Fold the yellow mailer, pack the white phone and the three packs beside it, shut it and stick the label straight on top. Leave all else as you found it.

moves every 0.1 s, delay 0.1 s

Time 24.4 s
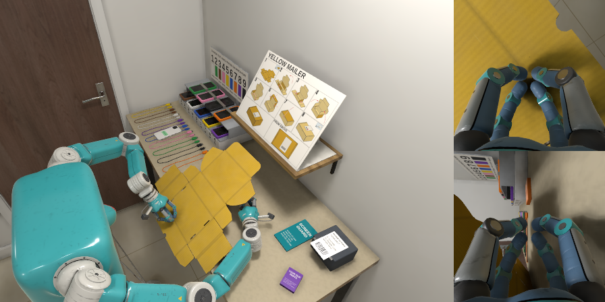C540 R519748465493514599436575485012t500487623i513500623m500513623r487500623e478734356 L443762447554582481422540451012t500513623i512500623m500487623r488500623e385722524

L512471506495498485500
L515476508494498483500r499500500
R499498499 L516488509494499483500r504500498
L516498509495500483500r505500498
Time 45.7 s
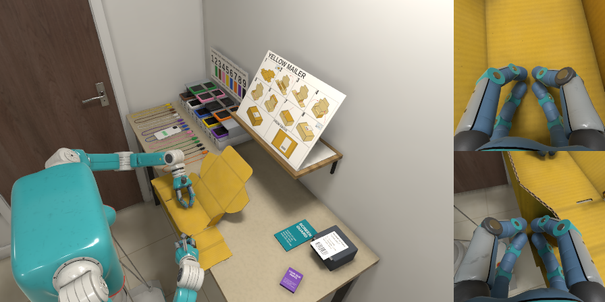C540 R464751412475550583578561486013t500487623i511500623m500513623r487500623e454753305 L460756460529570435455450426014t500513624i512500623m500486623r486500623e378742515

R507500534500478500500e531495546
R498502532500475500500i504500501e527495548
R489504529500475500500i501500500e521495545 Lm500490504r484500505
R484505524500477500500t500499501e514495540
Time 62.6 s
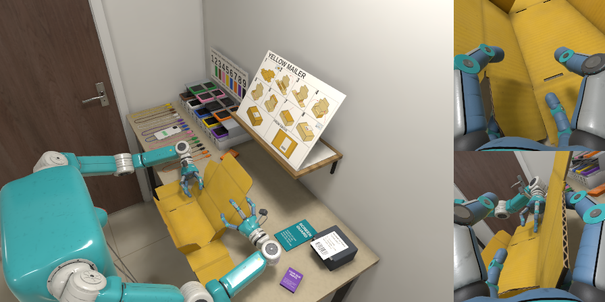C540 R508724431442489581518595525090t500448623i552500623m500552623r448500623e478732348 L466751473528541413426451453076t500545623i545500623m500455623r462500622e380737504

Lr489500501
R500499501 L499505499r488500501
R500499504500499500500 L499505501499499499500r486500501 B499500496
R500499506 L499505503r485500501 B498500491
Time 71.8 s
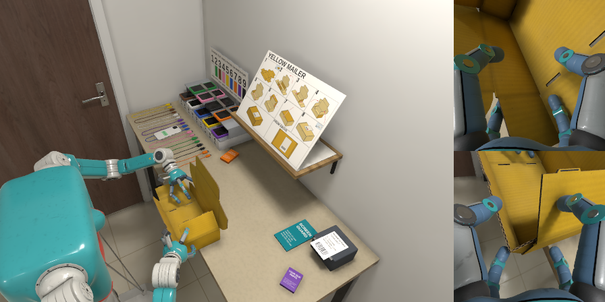C540 R460740406504552586587540472080t500453623i547500623m500546623r454500623e452744296 L459749467554547430416527453077t500545623i545500623m500455624r455500623e363750508

R511500508496500498500t500508499i486500498m500487498r514500498 Lr481500499
R509501508494500497500t500514498i478500497m500479496r523500496 L500509498499501499500
R505504507491500495500t500501500i501500501m500503500r498500501
R501507507487500493500i507500501r492500501
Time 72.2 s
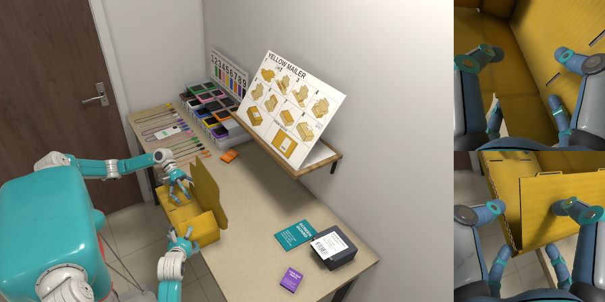C540 R463740408506557582589534469059t500462622i536500622m500535622r463500622e457741301 L459749467555547431416529453077t500545623i545500623m500454623r456500624e362750508

R500510507484500492500t500492501i512500501m500511501r489500501
R499511506484500492500i509500501m500506500r494500500 Lm500506499r480500498
R499511503484500492500i506500501m500502500r499500500 Lm500507499
R500511501484500492500
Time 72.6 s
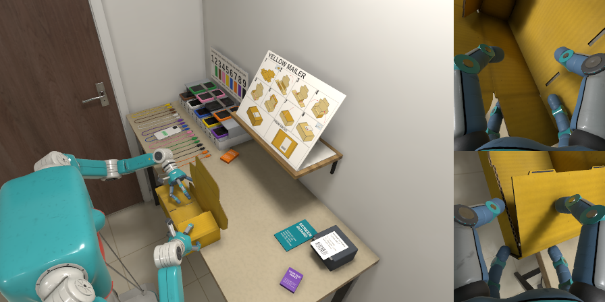C540 R463745410514572568592516464077t500455623i548500623m500546623r454500623e465737310 L459749467555547431416529453077t500545623i545500623m500454623r456500624e362750508

R501511499484500492500i500500501
R501512498484500493500i498500500
R502508499490500495500i496500500
R502503500496500498500i494500500
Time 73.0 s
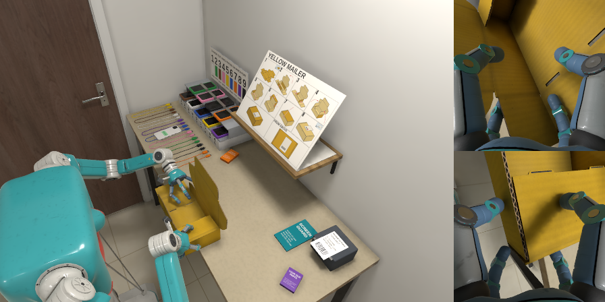C540 R463749409523583551592497462077t500455623i551500623m500546623r454500623e470733318 L459749467555547431416529453077t500545623i545500623m500455623r456500624e362750508

Ri494500500 Lr479500497
Ri493500500
R500501500499500501500t500504500i499500500m500496500r504500500
R500503501497499501500t500505500i501500500m500495500r505500500
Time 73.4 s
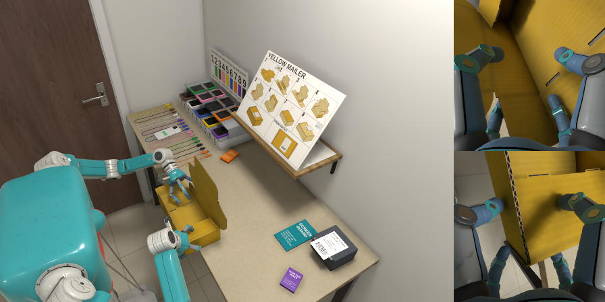C540 R464749409524583549592495462077t500455623i550500623m500545623r455500623e470733319 L459749467555547431416529453076t500545623i545500623m500455623r456500623e362750508

R499505501494499501500t500505500m500495500r505500500
R499506501493499501500t500505500m500495500r505500500
R499506501493499501500t500505500m500495500r505500500
R499506500492499501500t500505500i499500501m500495500r505500500 Lm500506500
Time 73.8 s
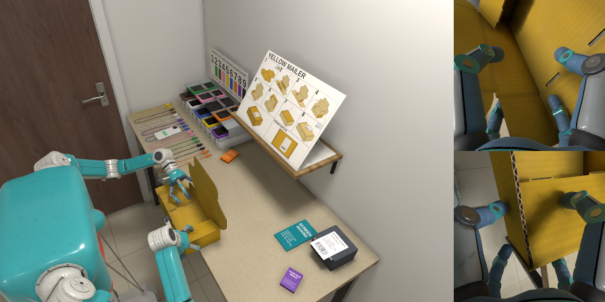C540 R463751409524587543593493464065t500461623i553500623m500540623r460500623e471732322 L459749467555547431417529453076t500545623i545500623m500455623r456500623e362750508

R499507500491499501500t500499500m500495500r505500500
R500507499491499500500t500499500m500495500r505500500
R501507498490499500500t500498500i499500500m500499500r505500500e506491511 Lm500505500
R500506498490499502500i499500500m500501500r506500500e509484510 Lr479500498
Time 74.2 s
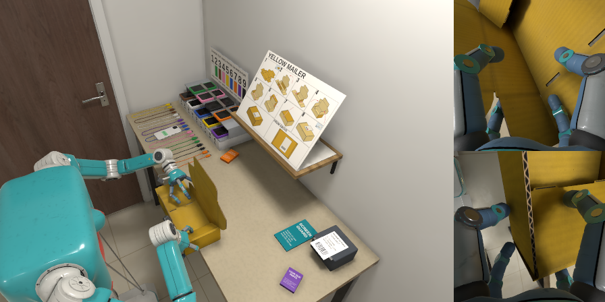C540 R463754408524592532593488466059t500462623i555500623m500535623r466500623e473729327 L459749467555547431417529453076t500545623i545500623m500456623r455500623e362750508

R500505499490499503500i499500500r506500500e509481510
R501504498491499503500r506500500e507483509
R501503498492500503500r506500500e506487507
R500502497494500502500r506500500e505489505
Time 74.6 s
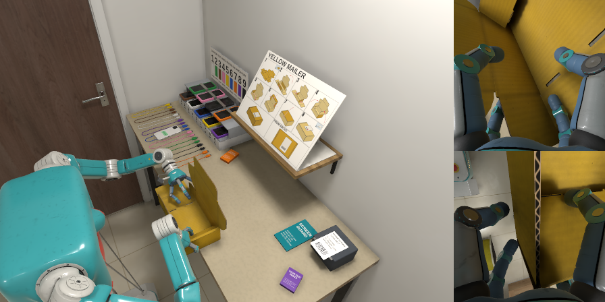C540 R463756407520596520594487469061t500462623i556500623m500536623r472500623e477722331 L459749467555546431417529453076t500545623i545500623m500456623r455500623e362750508

R500500497496500502500r506500500 Lm500504499
R500499497497500502500r506500500e503490501
R500499498497500502500i498500501r506500500e504488501
R500499498497500501500r506500500
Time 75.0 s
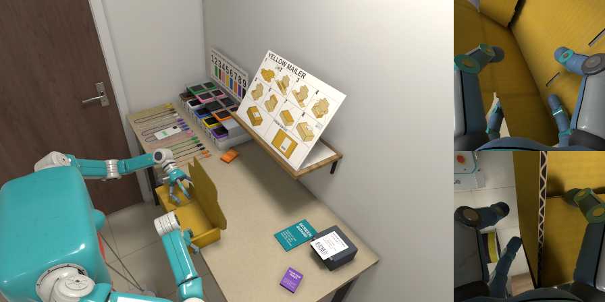C540 R462756406518597514594487470061t500462623i557500622m500536623r478500624e478718331 L459749467555547431417529453076t500545623i545500623m500456623r455500623e362750508

R500499497497500501500i498500501r506500500 Lm500504500
R500499497497500502500i499500500r507500499
R500499497497500502500r507500499e502492502
Ri499500500r505500499e502492501
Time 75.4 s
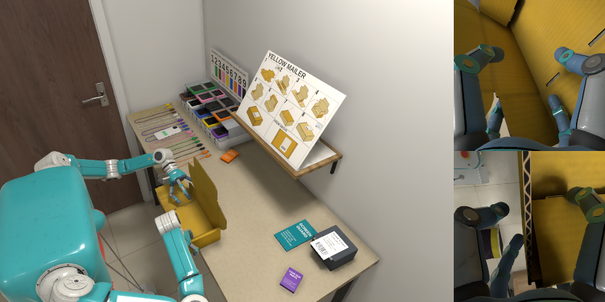C540 R462756404516598510595488470061t500462623i560500623m500536623r484500624e479716332 L459749467555547431417529453076t500545623i545500623m500455623r455500623e362750508

R501500500499500500500t500507498i487500501m500490498r509500495
R501500500i487500502
Rt500507499i486500502m500490498r509500495
Rt500504500i489500501m500494499r509500496 Lm500503500
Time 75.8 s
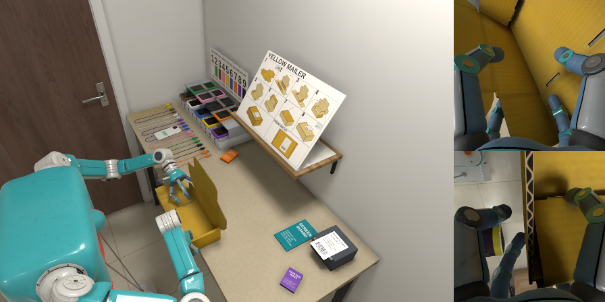C540 R462756404516598508595487471048t500467622i555500623m500529622r488500622e479715332 L459749467555547431417529453076t500545623i545500623m500455623r455500623e362750508

Rt500503499i490500500m500495498r510500495
R501499501500503500500t500507499i486500499m500492498r514500494e501496501
R501499501500510500500t500508499i485500499m500491498r516500493e502491504
R501499501500515500500t500508499i485500499m500491498r516500493
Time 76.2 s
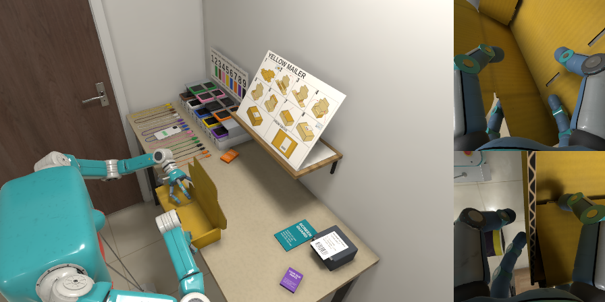C540 R462756404516598508594487467035t500473621i546500624m500522620r491500621e479713333 L459749467555546431417529453076t500545623i545500623m500455623r455500623e362750508

R501499501500516500500t500508498i486500498m500491497r518500491e501497506
R501499502500517501500t500506498i487500497m500493497r518500490e501495506
R501499503500517501500t500507498i486500497m500491497r521500489e502490507
R501499503501517500500t500506498i488500497m500492497r521500488
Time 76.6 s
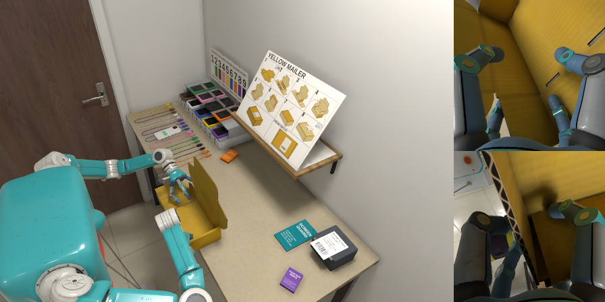C540 R462756403517599503583488446017t500482619i534500622m500513618r496500621e480710335 L459749467555546431417529453076t500545623i545500623m500455623r455500623e362750508

R501499503501517500500t500507498i487500496m500489496r524500488e501493507
R501499503500513500500t500506498i486500496m500488494r526500487
Ri486500496m500487494r526500486
R501499503501502500500t500503498i489500496m500487492r526500482e500498502
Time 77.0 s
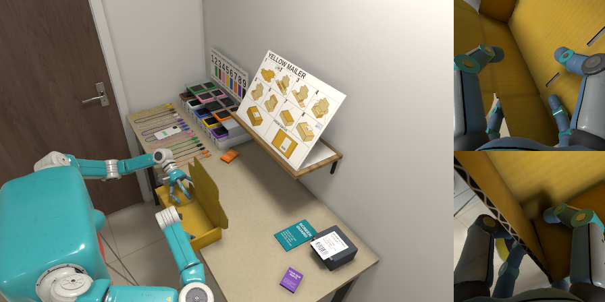C540 R462756403517599500571487430007t500489617i526500620m500510618r504500622e480709337 L460749467555546431417529453077t500545623i545500623m500454623r455500624e362750508

Rt500502501i499500500m500493498r513500492e501496499
Rt500495504i509500503m500503503r499500501 Lm500505499
Rt500493505i511500503m500506504r496500503
Rt500503499i496500499m500492496r511500492
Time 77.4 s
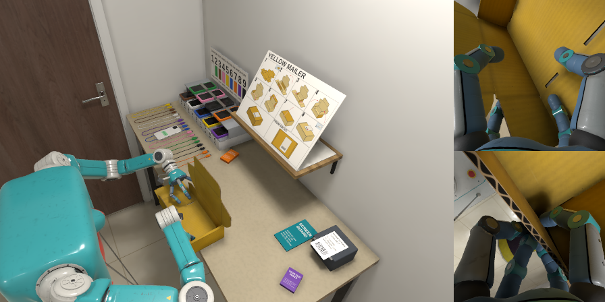C540 R462756404517599500570488430008t500488619i527500621m500509619r510500620e481708337 L460749467555546431417529453078t500545623i545500623m500454623r456500624e362750508

Rt500515491i479500491m500479485r524500479 Lr478500497
Rt500516490i476500489m500477484r526500477 Lm500506500
Rt500512492i478500489m500480486r522500479
Rt500507496i481500492m500487491r517500484
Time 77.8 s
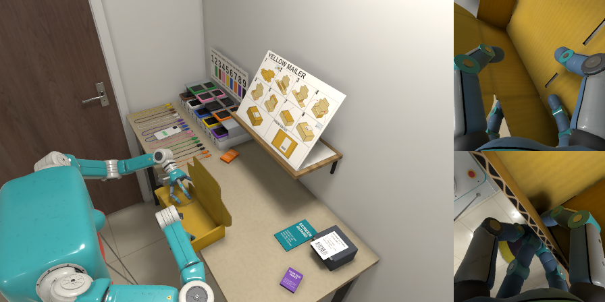C540 R462756404517599500570488430000t500494616i525500620m500503616r515500617e481708337 L460749467555546431417529453078t500545623i545500623m500454623r456500624e362750508

Rt500501500i491500497m500496498r509500493
Rt500494504i501500501m500505503r499500501 Lm500507500
Rt500491504i507500502m500510505r493500504
hold
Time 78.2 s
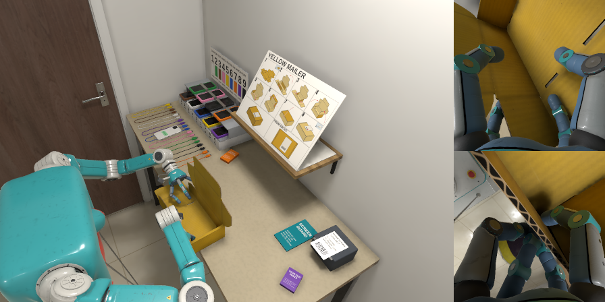C540 R462756404517599500570488430004t500489620i527500621m500506619r513500619e481708337 L460749467555546431417529453077t500545623i545500623m500454623r456500624e362750508

Rt500505497i491500497m500493495r509500493
Rt500516490i476500489m500478484r523500479
Rt500519487i471500485m500474479r528500472
Rt500512492i476500488m500480484r524500476 Lm500508500
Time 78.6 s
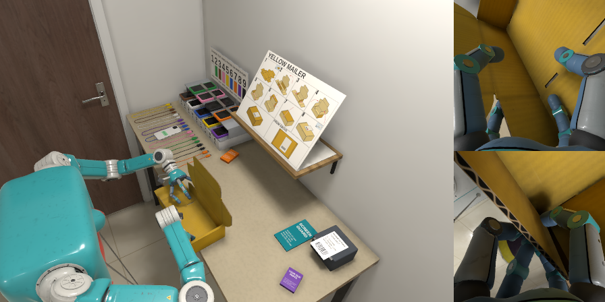C540 R462756404517599500570488430000t500494616i525500620m500503616r515500617e481708337 L460749467555546431417529453077t500545623i545500623m500454623r456500624e362750508

Rt500506496i482500492m500487490r518500484
R502499501500499500500t500502499i486500495m500492494r513500489 Lr478500496
R505499501500490500500t500498501i488500497m500498498r504500496
R509499501500480499500t500492504i491500501m500509504r485500504
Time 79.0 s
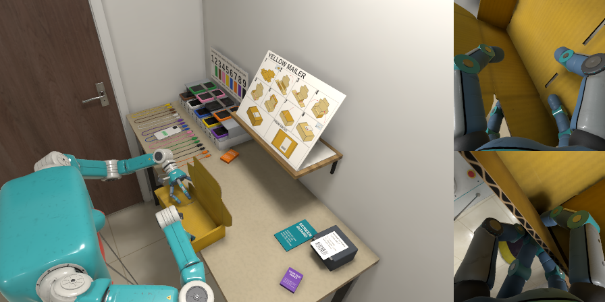C540 R463756404517599501574488434000t500493617i525500621m500503617r514500618e481707336 L460749467555546431417529453077t500545623i545500623m500454623r456500623e362750508

R511498502500475499500t500487505i493500502m500516506r469500507 Lr477500497
R511498502500474500500t500489505i493500502m500514505r469500506 Lm500509500
R511500500500474500500t500494503i495500502m500509503r473500503
R510500501500476500500m500508503r487500500 L498507499
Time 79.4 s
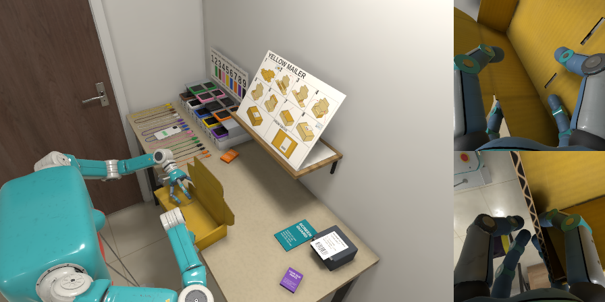C540 R467756404516598507593488465018t500481623i523500624m500513621r486500624e481705331 L460749467556546431417529453079t500545623i545500623m500453623r456500623e362750508

R507500502500485500500i492500499m500509504r496500500 L497501505m500511499
Rt500501500m500510504 L495494513
Ri488500496m500511504r501500500 L490489522m500512499
Ri487500496m500511504 L485488528r484500497
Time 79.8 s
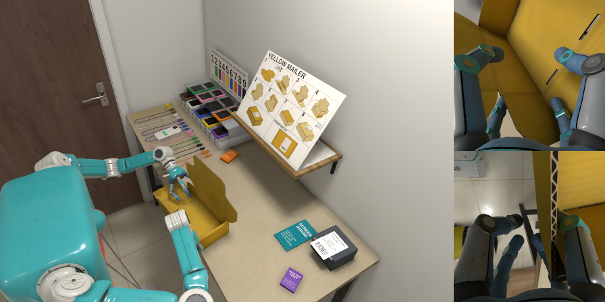C540 R469756405515598510596488476019t500481623i525500626m500514621r482500623e481704330 L458746472555546430416528453072t500545623i545500623m500459623r443500622e361748510

Ri486500495m500512504 L481487531m500505499r492500498
Ri485500494m500511504 L481488530m500503500r501500500
Ri484500493m500511504 L488492519m500495500r506500501
Ri483500493m500511504 L496496506m500492501r515500502
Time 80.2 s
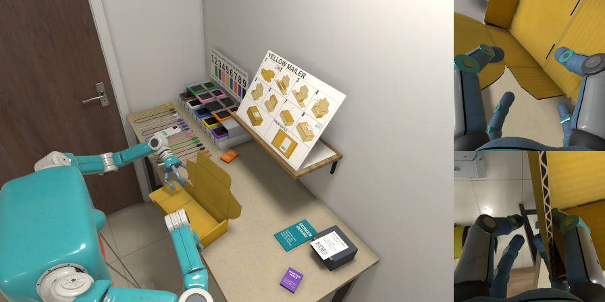C540 R469756405515598509596487477022t500482623i522500625m500517623r482500623e481704330 L452742483555545429416528453069t500545623i545500623m500463623r438500621e355745515

Ri484500493 Lr516500502
Ri484500493m500509503 Lm500495500r513500501
L499499500499500500500t500496500i496500500m500505500r504500501
Ri483500492 L497497499495497504500t500488500i488500500m500512500r509500500
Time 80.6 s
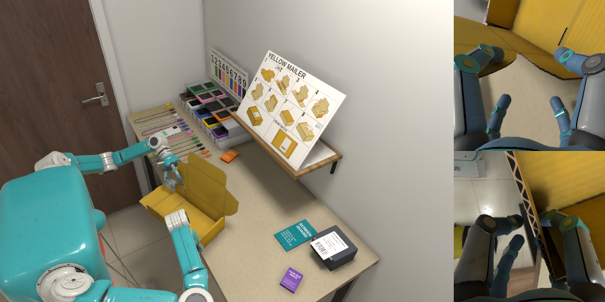C540 R469756405515598509596487477023t500482623i521500625m500518624r482500623e481704330 L451742483554545429416528453074t500544623i545500623m500456623r453500623e355745515

L494494499490493509500t500488500r512500500
Ri482500491 L493493499488491512500t500488500i488500500m500512500r512500500
Rm500509502 L493493499488491512500t500488500i487500500m500513500r512500500
Ri481500490 L494493499488492512500t500488500i487500500m500513500r512500500e495504498
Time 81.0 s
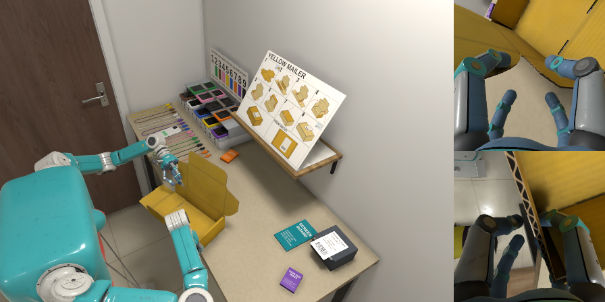C540 R469756405515598509596487477023t500482623i521500624m500518623r482500623e481704330 L449740483556542429420506441045t500529623i533500624m500471624r464500623e352746516

L493493498488492511500t500488500i486500499m500513500r512500500
Ri480500490 L493493498488491512500t500495500i486500499m500506500r512500500
Ri480500490 L493493499488491512500t500495500i492500499m500506499r512500500
Rm500508503 L494493498487492511500t500497500i494500500r506500500
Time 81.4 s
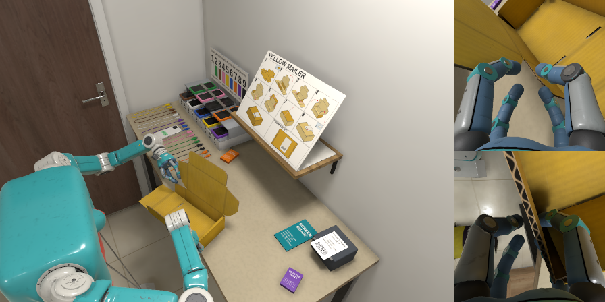C540 R469756405515598509596487477023t500482623i521500624m500518623r482500623e481704330 L447737482558540429429482432024t500519623i520500624m500481624r478500623e350747516

Ri479500489 L493493498487492511500t500497500i496500500r506500500
R499500499500498500500 L493493498488491512500t500497499i495500498m500504498r504500498
Ri478500489 L493492498489492511500t500494497i490500495m500510496r510500496
Ri478500488 L493493498488492511500t500499500i501500500m500500501r502500500
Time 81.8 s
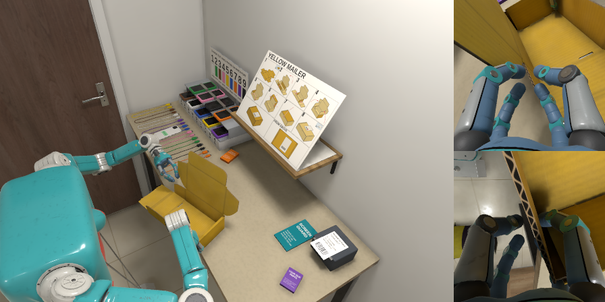C540 R469756405515598509597487477023t500482623i521500624m500518623r482500623e481704330 L444735482560537429442458430015t500514622i513500622m500487622r485500622e346747516

Ri477500488 L494493498488491511500t500501501i503500502
L495493497488492511500i506500503
L496493494489493510500
Ri486500492m500498499 L503494486491495507500i501500500m500499500
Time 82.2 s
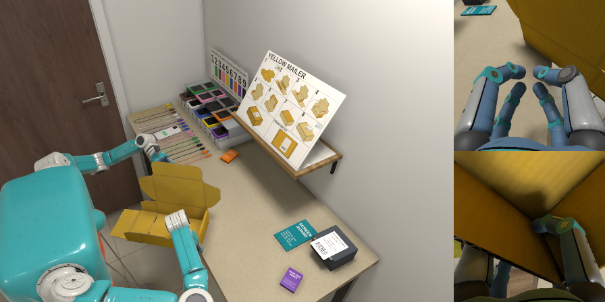C540 R469757405515598509597487478029t500482623i512500620m500525626r482500623e481704330 L442732481563534430459438433017t500515623i516500623m500485623r485500623e344747517

R499498500i488500493m500496499 L512494476493497503500
Ri489500494m500495498 L520494469495499499500e522510487
Rt500501500i490500495m500494498 L524495465496499497500
Ri491500495m500493497 L524495464496500496500
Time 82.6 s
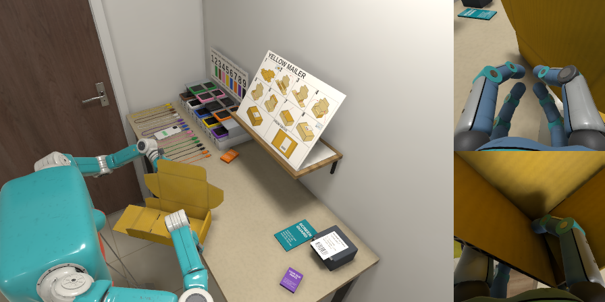C540 R469756405515598509597488478028t500482623i512500620m500524625r482500623e481704330 L450730468565529429462432437018t500515623i516500623m500484623r485500623e352750512

Ri492500496m500492497 L524494463496500496500
Ri493500497m500491497 L525495463497500497500
Ri494500497m500490496 L526496464497499497500
Ri495500498m500490496 L525497464497499497500
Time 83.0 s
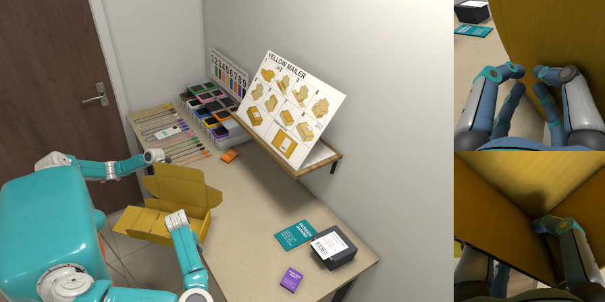C540 R469756405515598509597487478026t500482623i512500621m500522624r482500623e481704330 L461728453566522428459431441017t500515623i516500623m500484623r485500623e364752505

Ri496500499m500490496 L525499464498500498500t500501500
Ri497500499m500490496 L526501464499500498500e527503475
Ri497500499m500492497 L527502463499500499500r496500501
Ri498500499 L526503460498500499500r490500504
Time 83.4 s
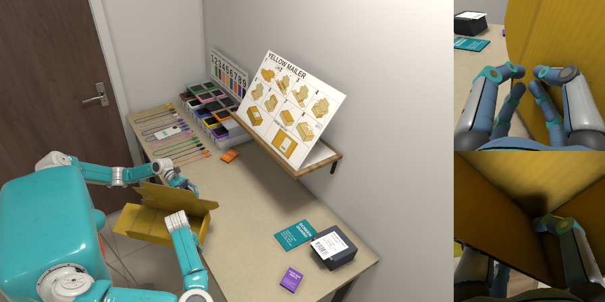C540 R469757403515598509597487479021t500483623i514500622m500517623r482500623e481704329 L472728439567518428457431442018t500516623i516500623m500484623r495500619e375752496

Ri498500499 L527506455498500499500r486500505
Ri498500499 L528509451498499499500r484500505
Ri499500500 L528510450497499498500r481500506
Rt500499500i500500501m500493497 L529515445r476500507
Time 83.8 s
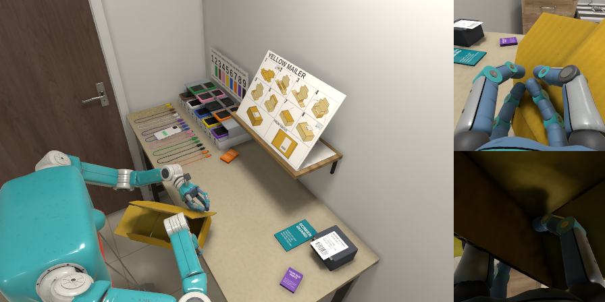C540 R468757402515598509597487477021t500483623i514500622m500518623r482500623e481705327 L482726427564518426455431444017t500516623i516500623m500485623r497500619e386748489

R501500498500500500500i501500500 L498498507500498499500t500499500i499500500m500500501r474500507
Ri502500501m500494498 Lm500499501r478500504
Rm500496499 Lr481500503
Rm500504502
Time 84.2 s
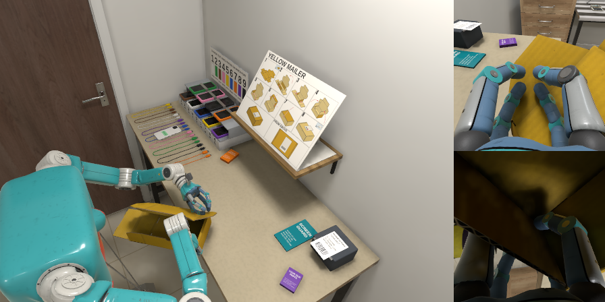C540 R468757402515598509597487477016t500482623i516500623m500512621r482500623e481705327 L482725429565518426455431443016t500515623i515500623m500485623r483500623e386748490

Ri501500500m500505502 Lr486500503
Ri491500498m500505502 Lr487500503
Ri489500496 Lr488500504
hold
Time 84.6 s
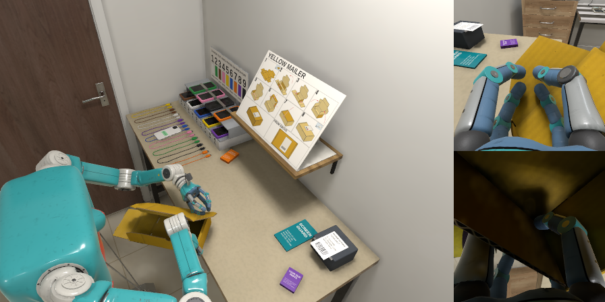C540 R469757402515598509597487477021t500482623i515500623m500517623r482500623e481705327 L482725429566517427455431443016t500515623i515500623m500485623r482500623e385748490

Lr489500504
R500500498i492500497 Lr491500503
hold
Lr492500502
L499502499r493500502
hold
Lr494500502
hold
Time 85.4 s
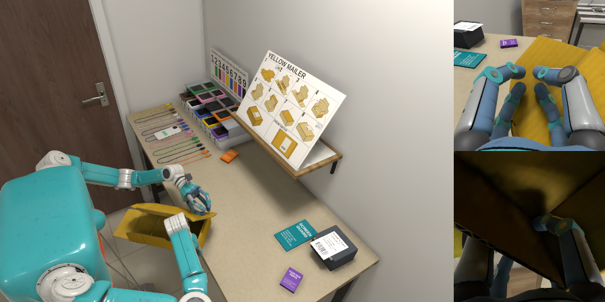C540 R469757402515598509597487477021t500482623i514500623m500517623r482500623e481705327 L482725429566517427455431443016t500515623i515500623m500485623r483500624e385748490

Lr495500501
hold
L500499502r495500501
L502493508r495500501
L503488515r496500501
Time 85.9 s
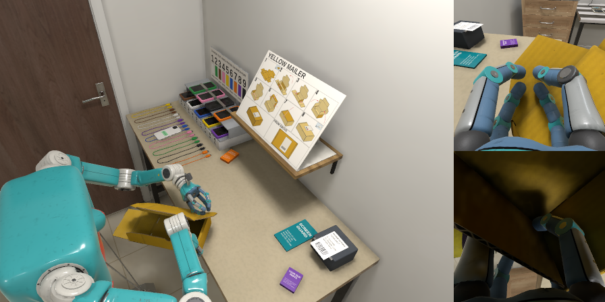C540 R469757402515598509596487477021t500482623i514500623m500517623r482500623e481705327 L482724430566518427455431443016t500515623i515500623m500485623r482500624e386747491

L504486518
L506487522r499500501
L508488529r503500499
L510489536r504500499
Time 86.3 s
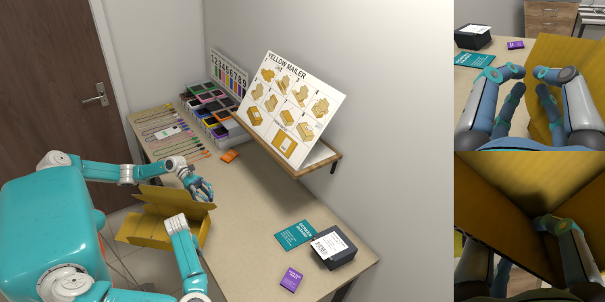C540 R469758402515598509596487477021t500482623i514500623m500517623r482500623e481705327 L485719440566518427455431443016t500515623i515500623m500485623r480500625e387743495

L512491539r505500498
L510492539r503500499
L505493540
L495496541501500501500
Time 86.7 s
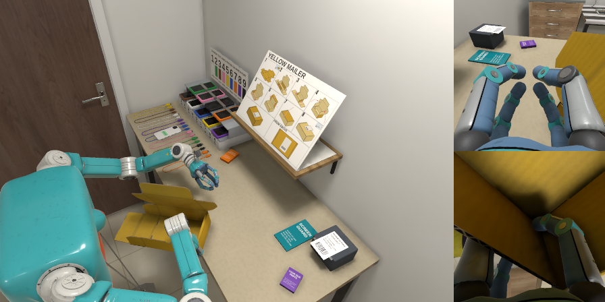C540 R469758402515598509596487477021t500482623i514500623m500517623r482500623e481705327 L489716457566518427455431443016t500515623i515500623m500485623r484500623e388737500

L484499541502501502500e487497516
L476501541503501502500
L472503541503501502500
L471503541502501503500
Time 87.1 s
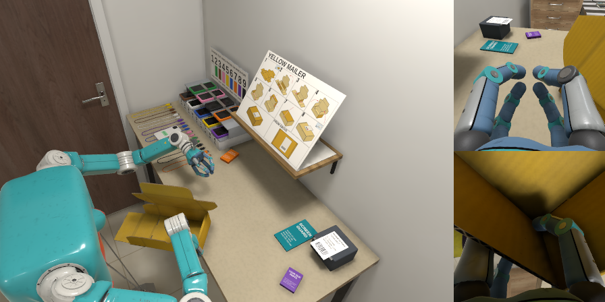C540 R469758402515598509596487477021t500482623i514500623m500517623r482500623e481705327 L481717475564522427456432441016t500515623i515500623m500485623r485500623e381736508

L470503541502501503500
L469503539503501502500
L467504535503501502500
L463506532502501502500
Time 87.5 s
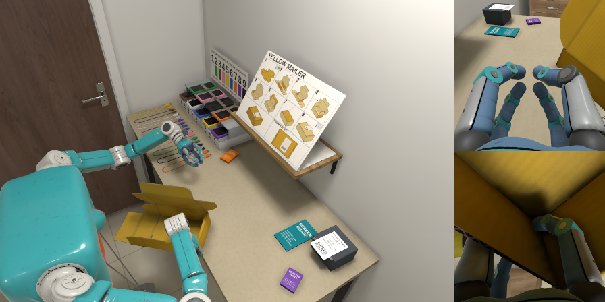C540 R469758402515598509597487477022t500482623i514500623m500517623r482500623e481705327 L468720492563527427458432439016t500515623i515500623m500485623r485500623e370735517

L459507527502501502500e469506511
L457508524502501502500
L456508522502501502500
L455509522502501503500
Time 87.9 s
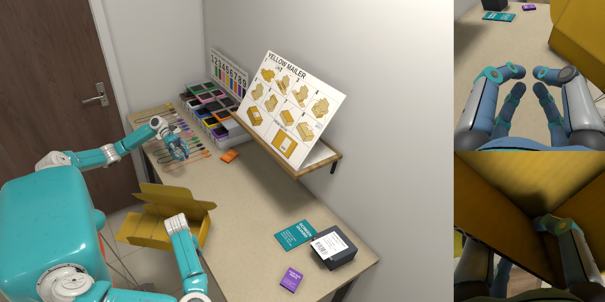C540 R469758402515598509597487477022t500482623i514500623m500517623r482500623e481705327 L450724504561531427460433438016t500515623i515500623m500485623r485500623e355738521

L455509522502502502500
L464506517502501502500
L482502508501501501500
L495500502
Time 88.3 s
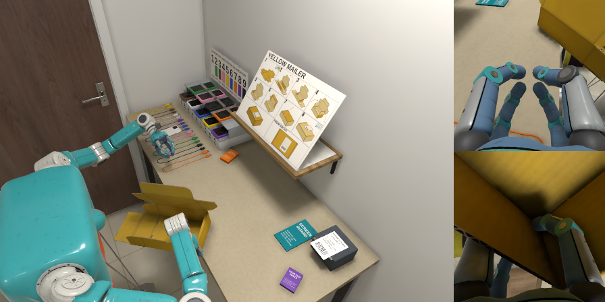C540 R469758402515598509596487477022t500482623i514500623m500517623r482500623e481705327 L435727511559534427461433437016t500515623i515500623m500485623r485500623e343738523

hold
hold
R499497501499501502500
R498496502498502504500
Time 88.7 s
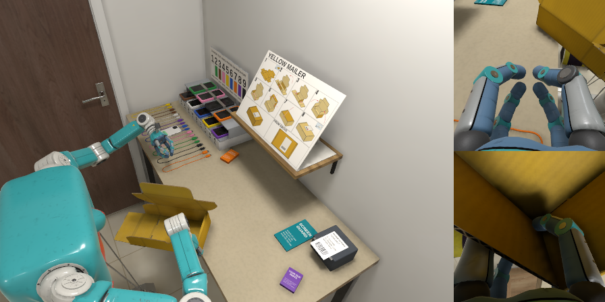C540 R469757402514599508597488477022t500482623i514500623m500517623r482500623e481704327 L435727511559534427460433437016t500515623i515500623m500485623r485500623e343738523

R498495502498503504500
R498495502498504504500
R497495504498506504500
R496496505498509504500
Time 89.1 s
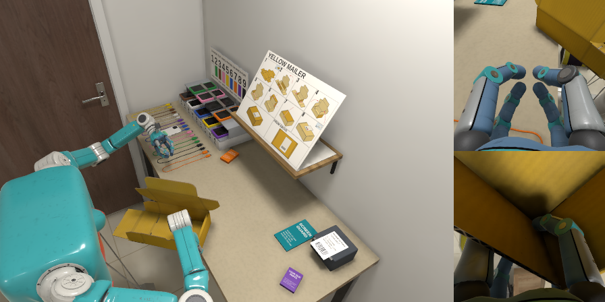C540 R468756403508600504595493471022t500482623i514500623m500517623r482500623e481704330 L435727511559534427460433437016t500515623i515500623m500485623r485500623e343738523

R495496506498511504500
R495496506499511504500
R494497507500513503500
R493498508500516501500
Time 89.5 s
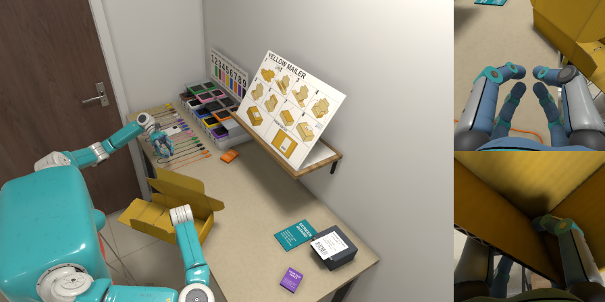C540 R466755406503600502589498455021t500482623i513500623m500517623r482500623e481705334 L435727511559534427460433437016t500515623i515500623m500485623r485500623e343738523

R492498509499517501500
R492498509499517501500
R492499509500516500500
R492499509500517500500
